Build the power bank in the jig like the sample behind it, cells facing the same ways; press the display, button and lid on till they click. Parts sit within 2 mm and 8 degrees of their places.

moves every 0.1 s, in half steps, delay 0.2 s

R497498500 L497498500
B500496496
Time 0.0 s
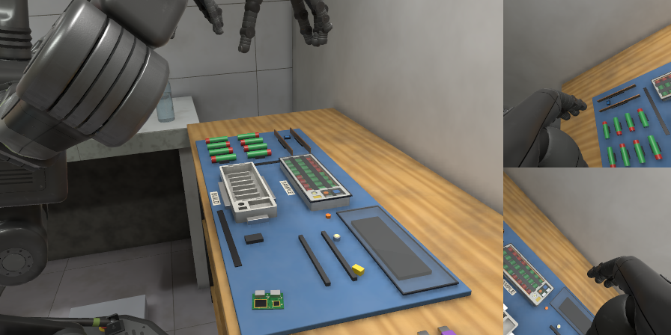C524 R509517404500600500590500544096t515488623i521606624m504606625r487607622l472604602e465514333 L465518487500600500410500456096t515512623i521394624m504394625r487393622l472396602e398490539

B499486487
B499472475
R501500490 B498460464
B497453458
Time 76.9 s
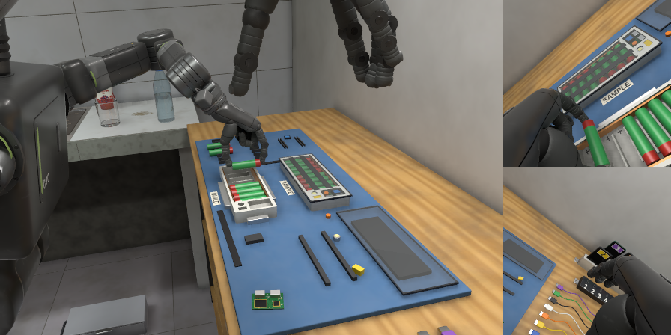C524 R510517335500600500598500521096t515488623i521606624m504606625r487607622l472604602e451514277 L491585448500600500402500479040t515490624i515415625m506455563r490457556l478459551e434531518

hold
L497500500
hold
hold
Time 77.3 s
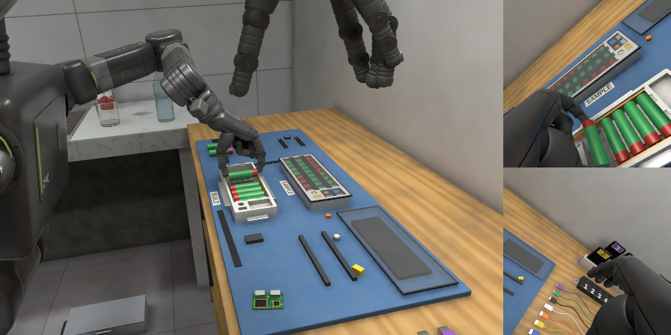C524 R510517335500600500598500521096t515488623i521606624m504606625r487607622l472604602e450514277 L489587443499600500402499479040t515490624i515415625m506455563r490457556l478459551e441531513

hold
L496498501499500499500
L494498503
L494502503
L496508501
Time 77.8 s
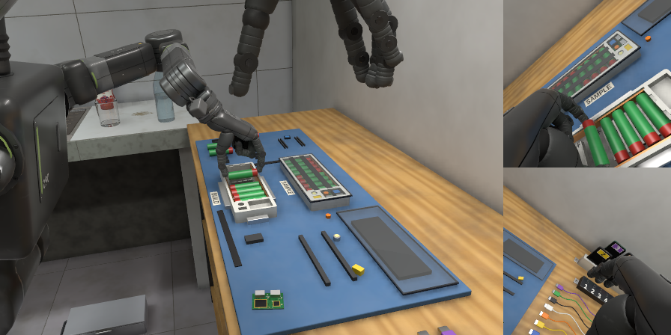C524 R510517335500600500598500521096t515488623i521606624m504606625r487607622l472604602e450514277 L489587442500600499402500479040t515490624i515415625m506455563r490457556l478459551e441531513

L496512501
hold
L499500501501500499500
hold
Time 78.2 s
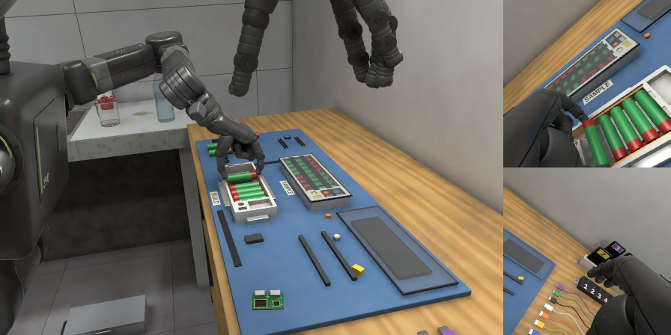C524 R510517335500600500598500521096t515488623i521606624m504606625r487607622l472604602e450514277 L489589443500600499402500479040t515490624i515415625m506455563r490457556l478459551e440532513

hold
Lt501490500i501509500
L499496501t500496500i500503500
Lt500501500i500499500
L497496503t500501500i500499500
L493492513t500502500i500499500
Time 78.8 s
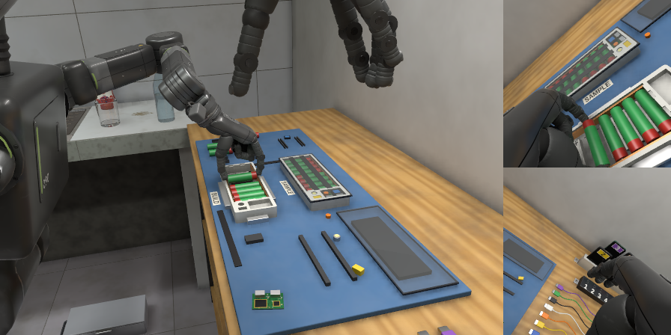C524 R510517335500600500598500521096t515488623i521606624m504606625r487607622l472604602e450514277 L489589443500600500402500479040t515490624i515415625m506455563r490457556l478459551e441532513

L488486533t500502500i500498500
L478486563t500505500i500495500m500500501r500501501l500500501
L470488591t500509500i500492500m500501505r500502504l500500503e406502562
L462494608m500500506r500501503l500501503e384506566
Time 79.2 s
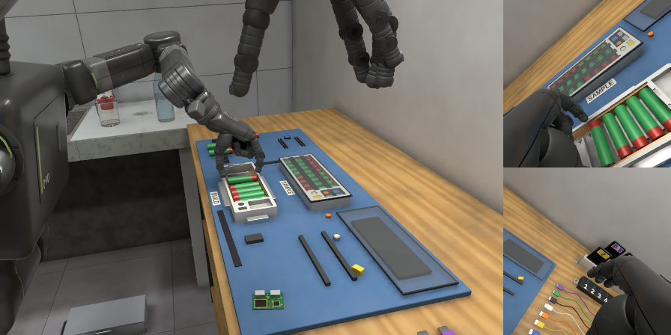C524 R510517335500600500598500521096t515488623i521606624m504606625r487607622l472604602e450514277 L488588445500600500402500479044t515493624i515413625m506455563r490457556l478459551e438532515

L462496611m500500506r500501506l501502505
L462500614m500500506l501501503
L464498612501498501500m500501505l500500503
L462498611r500500502l500500502
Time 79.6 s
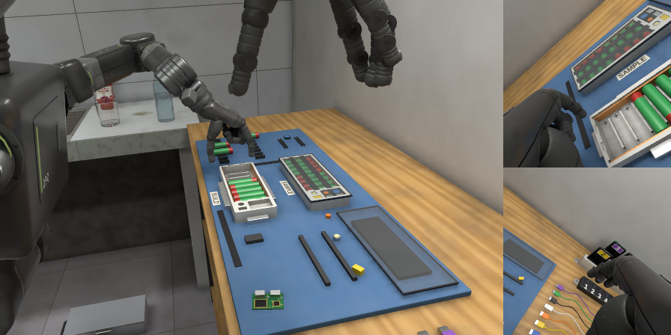C524 R510517335500600500598500521096t515488623i521606624m504606625r487607622l472604602e450514277 L482587465501600500402501479056t515501625i515405625m506455569r490458560l478460555e416534528

L465498605r500500502
L474506575r500500502
L485512544l501500501
L493510519r500501501
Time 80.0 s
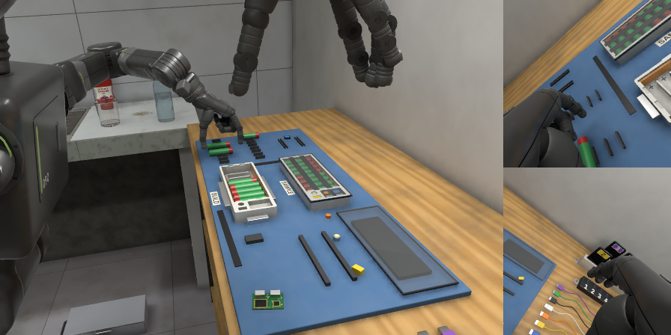C524 R510517336500600500598500521096t515488623i521606624m504606625r487607622l472604602e451514277 L475587487500600500402500478055t515501624i515405625m506456574r490459564l478460558e390539534

Lr500501501
Ll500501501
hold
hold
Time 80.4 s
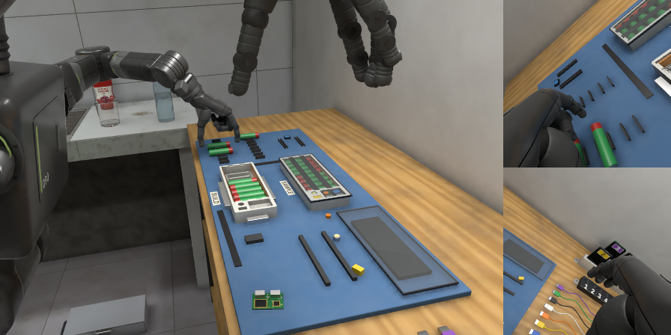C524 R510517336500600500598500521096t515488623i521606624m504606625r487607622l472604602e451514277 L473589494500600500402500478055t515501624i515405625m506456574r490460566l479460559e384540534

L500508497t500495500i500506500
L503518497
L503524497i500505500
L501522499t500496500i500505500
Lt500496500i500506500
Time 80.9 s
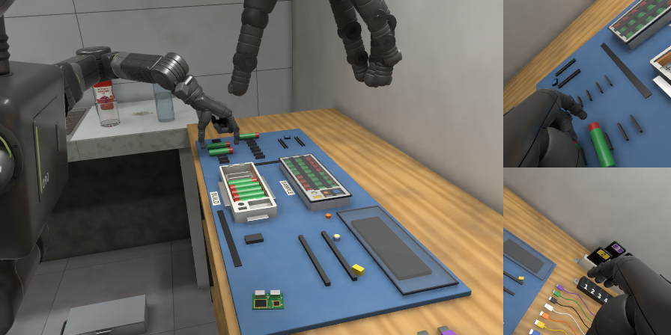C524 R510517336500600500598500521096t515488623i521606624m504606625r487607622l472604602e451514277 L473590493500600500402500478050t515498625i515410625m506456574r490460566l478461560e385541534

L497504500t500496500
Lt500496500i500505500
Lt500499500i500502500
Lt500496500i500506500m500500499r500500499l501500499
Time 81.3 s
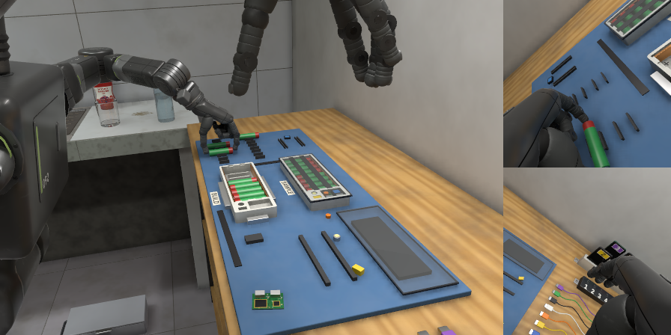C524 R510517336500600500598500521096t515488623i521606624m504606625r487607622l472604602e451514277 L473594493500600500402500478043t515494625i515415625m506456574r490460566l478461560e385541534

Lt500491500i500510500m500500497r500500497l501500497
Lt500489500i501512500
Li501511499m500500497r500500497l501500497
Lt500488500i501512499m500500497r500500497l501499497
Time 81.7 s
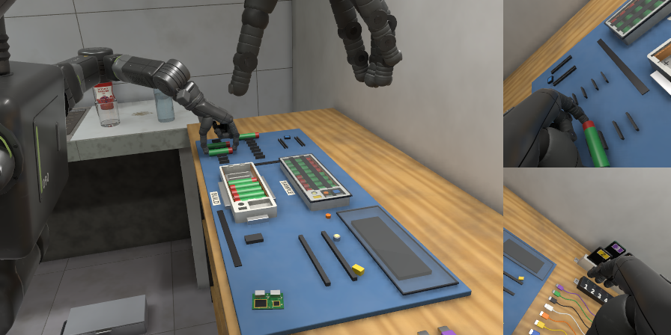C524 R510517336500600500598500521096t515488623i521606624m504606625r487607622l472604602e451514277 L473594493500600500402500478041t515493624i515417625m506456572r490460564l479461558e385541534

Lm500500497
Lm500500497r500500497l500500498
L500490497t501488499m500500497r500499497l500500498
L501476493
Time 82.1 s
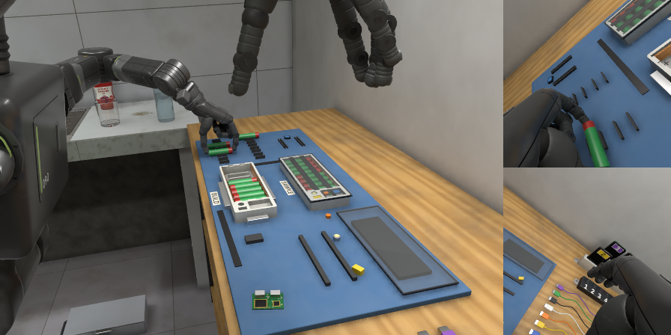C524 R510517336500600500598500521096t515488623i521606624m504606625r487607622l472604602e451514277 L473594493500600500402500478041t515493625i515418625m506456568r490460561l479460555e385541534

L508462474m500500497r500499498l500499498
L517456445500502500500e557476499
L528462416e595468491
L532480400m500499498r500499499l500499499e611466485
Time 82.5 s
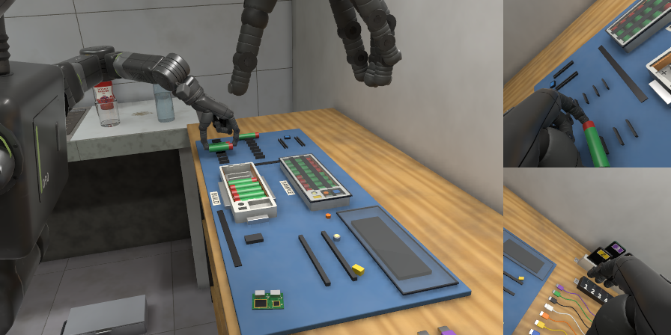C524 R510517336500600500598500521096t515488623i521606624m504606625r487607622l472604602e451514277 L474589490500600500402500478041t515493624i515418625m506456565r490459558l479460552e387540534

L535494392
L535496392
L535498392r499499499
L534498396499502499500e614484443
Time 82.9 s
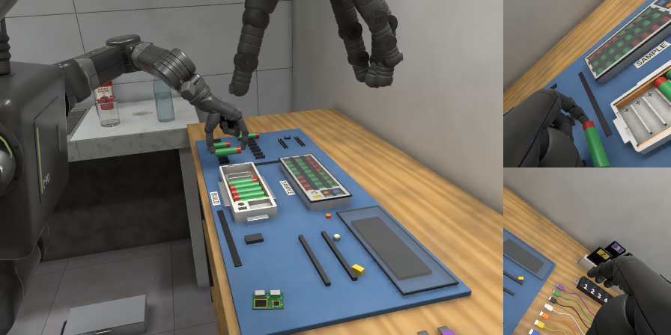C524 R510517335500600500598500521096t515488623i521606624m504606625r487607622l472604602e451514277 L481585469500600501402500479041t515492624i515418625m506455563r490458557l478459551e408534531

L527502415e591486443
L516510443
L507512473
hold
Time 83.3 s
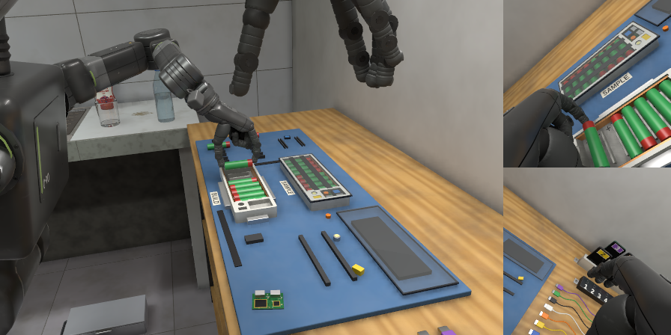C524 R510517335500600500598500521096t515488623i521606624m504606625r487607622l472604602e450514277 L488586450500600500402500479041t515492624i515418625m506455562r490458556l478459551e432531520

hold
L497498500
hold
hold
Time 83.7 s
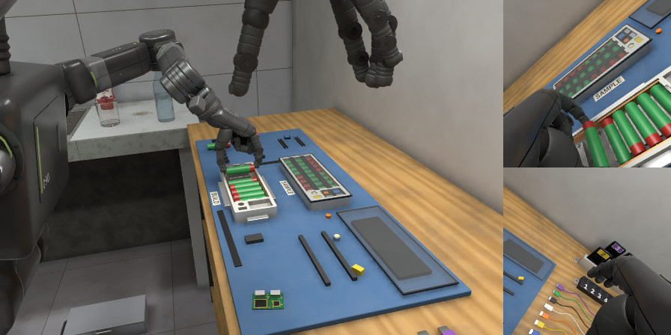C524 R510517335500600500598500521096t515488623i521606624m504606625r487607622l472604602e450514277 L488587448500600500402500479041t515492624i515418625m506455562r490458556l478459551e435531517

L497498500500498500500
L497500500500496500500
L497504500
L497508500
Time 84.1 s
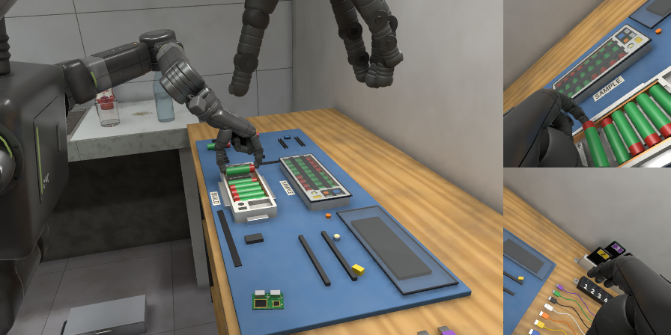C524 R510517335500600500598500521096t515488623i521606624m504606625r487607622l472604602e450514277 L488587448500600500402500479041t515492624i515418625m506455562r490458556l478459551e436531517

L497510500
hold
hold
hold
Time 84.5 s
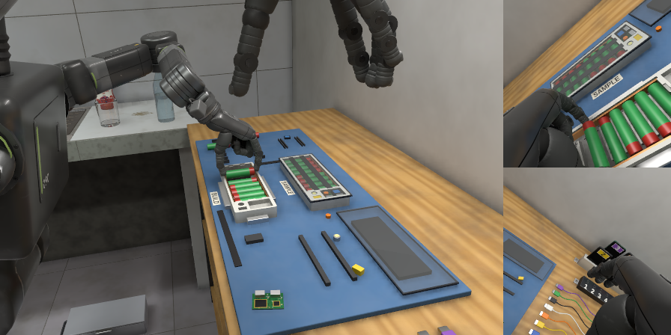C524 R510517335500600500598500521096t515488623i521606624m504606625r487607622l472604602e450514277 L488589448500600500403500478041t515492624i515418625m506455562r490458556l478459551e437532517

hold
L497498503
L499498504
hold
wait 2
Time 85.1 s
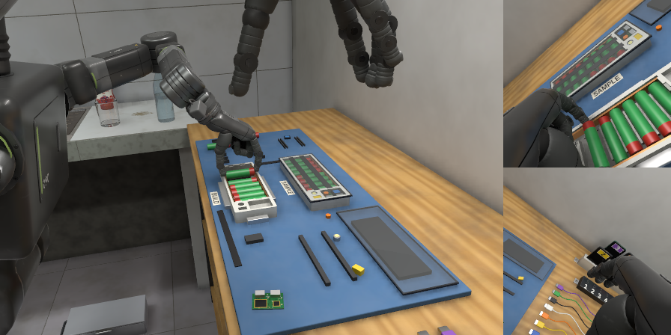C524 R510517335500600500598500521096t515488623i521606624m504606625r487607622l472604602e450514277 L488589448500600500402500478041t515492624i515418625m506455562r490458556l478459551e436532517

Lt500493500i500506500
Lt500499500i500501500
L499496501t500501500i500499500
L497496503t500502500i500499500
L493490513t500502500i500498500
L488486527t500503500i500498500
L481486557t500507500i500491500m500501504r500501502l500501502
L473488583i500491500m500502507r500502506l501502505
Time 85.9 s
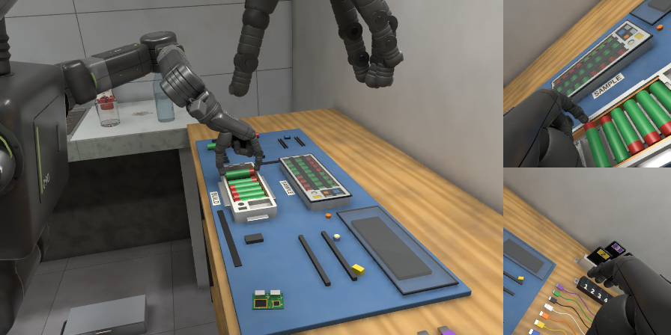C524 R510517335500600500598500521096t515488623i521606624m504606625r487607622l472604602e450514277 L488589449500600500402500478044t515495624i515416626m506455562r490458556l478459551e435532518

L468492600t500504500i500493500m500502507l500501504e389508557
L465496605m500500506e379512550
L464498604m500499505r500500502l500500502e378518540
L465498605r500500502e376522530
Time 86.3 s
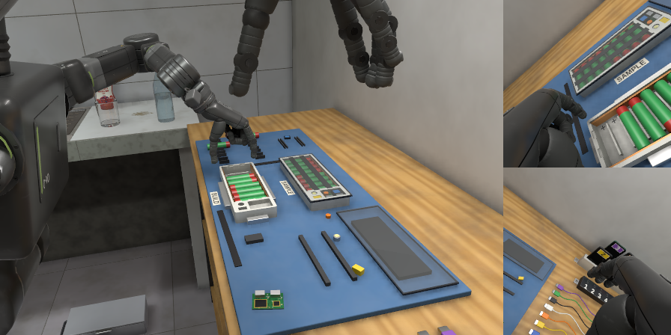C524 R510517335500600500598500521096t515488623i521606624m504606625r487607622l472604602e450514277 L483587464500600500403500478054t515501624i515406626m506457569r490460561l478460555e419533527

L465498605
L467498607m500500501r500500502l501500502
L466498604501502501500r500500502
L469498595r500500502
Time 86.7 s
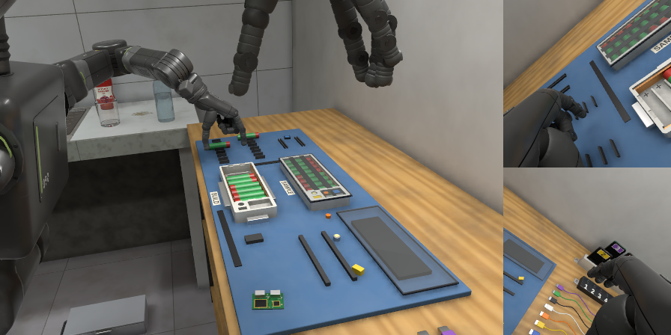C524 R510517336500600500598500521096t515488623i521606624m504606625r487607622l472604602e450514277 L477587485500600500402500478056t515501624i515405626m506456573r490460563l478461557e394537534

L476506568l500500501
L485512538
L495510514
hold
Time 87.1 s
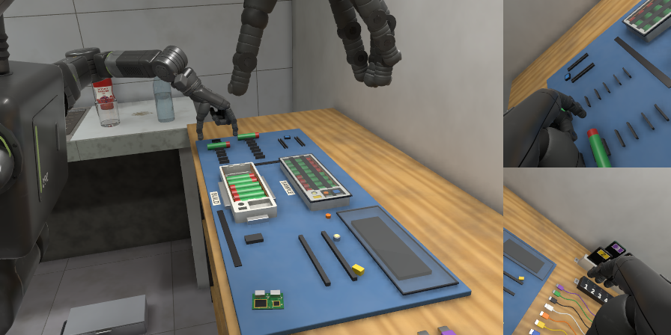C524 R510517336500600500598500521096t515488623i521606624m504606625r487607622l472604602e450514277 L471587503500600500402500479055t515501624i515405626m506457574r490460566l479461559e376541534

L500498500
hold
hold
hold
hold
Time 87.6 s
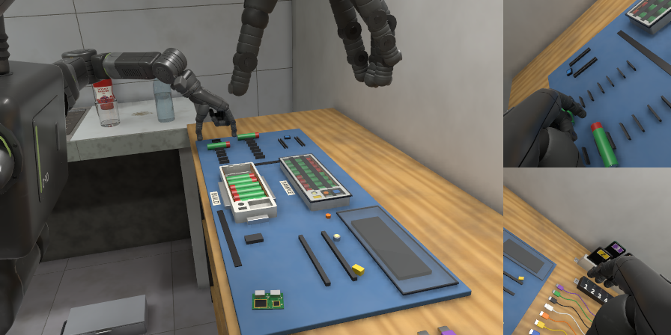C524 R510517336500600500598500521096t515488623i521606624m504606625r487607622l472604602e450514277 L470588505500600500402500479055t515501624i515405626m506457574r490460566l478461559e374542533

L500498497
hold
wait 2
L501510499499500499500t500495500i500504500
L503520497
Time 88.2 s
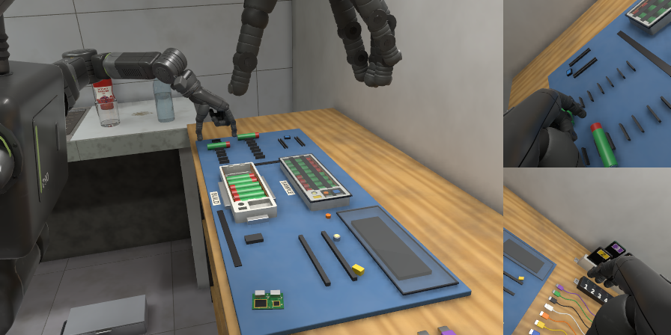C524 R510517336500600500598500521096t515488623i521606624m504606625r487607622l472604602e450514277 L470588505500600500402500479055t515501624i515405626m506457574r490460566l478461559e375542533

L501524499t500495500i500504500
L501522499t500495500i500504500
L500512500t500495500i500504500
Lt500495500i500504500
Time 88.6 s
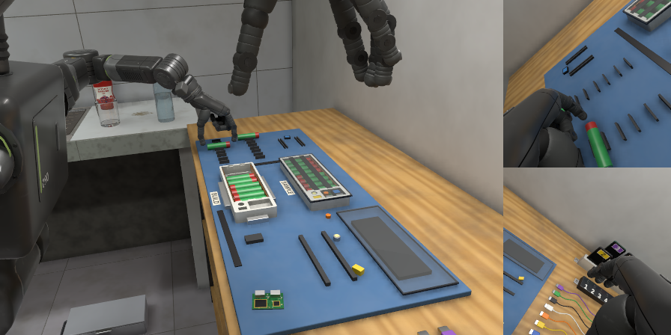C524 R510517336500600500598500521096t515488623i521606624m504606625r487607622l472604602e450514277 L471592505500600500402500479048t515496624i515410626m506457574r490460566l478461559e375542533

Lt500496500i500504500
Lt500496500i500504500
Lt499500500i500500499
Lt500496500i500504500m500500499r500500499
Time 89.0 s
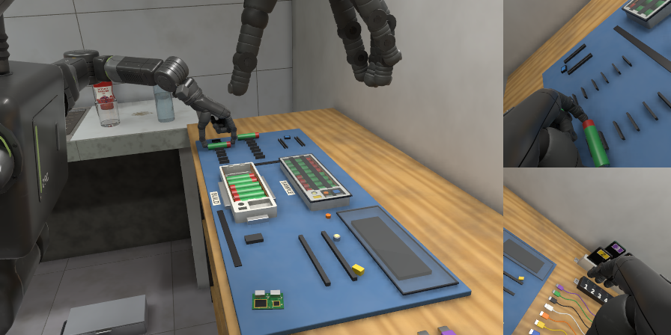C524 R510517336500600500598500521096t515488623i521606624m504606625r487607622l472604602e450514277 L471594505500600500402500479042t515492624i515414626m506457574r490460566l478461559e375542533

Lt501491500i501509500m500500497r500500497l501500498
Lt501488499i501511500
Lm500500497r500500497l501499497
Lt500487499i500512499m500500497r500500497
